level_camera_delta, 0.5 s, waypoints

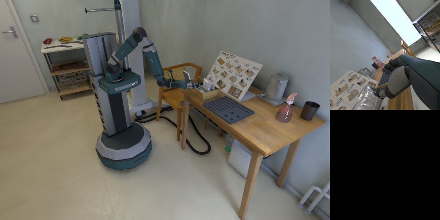R 201 578 1218, 93 6 37, 37 1 -93, 53, tips 15 13 124, 23 81 126, 7 81 125. Base. Camera 1475, -1 56 83, 100 2 0

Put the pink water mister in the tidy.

R500500500500500500501t500500501i500500500m500500500 B650502512
